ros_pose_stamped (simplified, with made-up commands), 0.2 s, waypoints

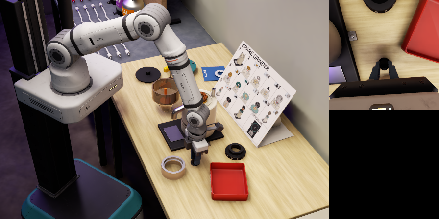R 576 96 24, 0 0 -100, 82 -57 0, 22. Base. Camera 1201 -1017 1343, -43 63 -64, 82 57 0
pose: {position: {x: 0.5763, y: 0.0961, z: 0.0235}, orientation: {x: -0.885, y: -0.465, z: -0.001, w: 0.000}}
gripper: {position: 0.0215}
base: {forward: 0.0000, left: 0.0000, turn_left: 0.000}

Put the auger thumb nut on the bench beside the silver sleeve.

pose: {position: {x: 0.5765, y: 0.0961, z: 0.0202}, orientation: {x: -0.885, y: -0.466, z: -0.001, w: 0.000}}
gripper: {position: 0.0001}
